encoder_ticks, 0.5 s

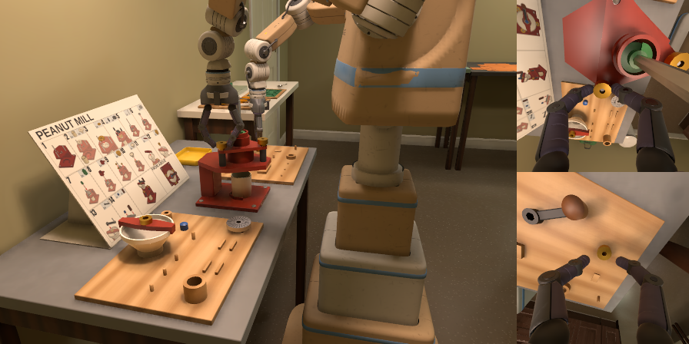R joints 95 40 -131 86 -51 5 -154, 407 -369 65, 1 0 -100, 35 -94 0, 39, tips 0 -28 146, 0 28 147. L joints 117 -9 -135 90 -41 26 -160, 392 65 182, 0 0 -100, -99 -17 0, 25, tips 0 20 146, 0 -22 147. Torso joints 523. Base. Camera 65 969 478, 23 -90 -37, -97 -24 -2
3125,2502,559,3029,1467,2102,301,39,0,-28,146,0,28,147,3382,1945,512,3067,1584,2343,222,25,0,20,146,0,-22,147,523,0,0,2048

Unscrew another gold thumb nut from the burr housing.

3125,2502,559,3028,1467,2103,301,40,0,-28,146,0,29,147,3324,1987,609,3046,1458,2302,687,7,0,7,141,0,-2,139,523,0,0,2048
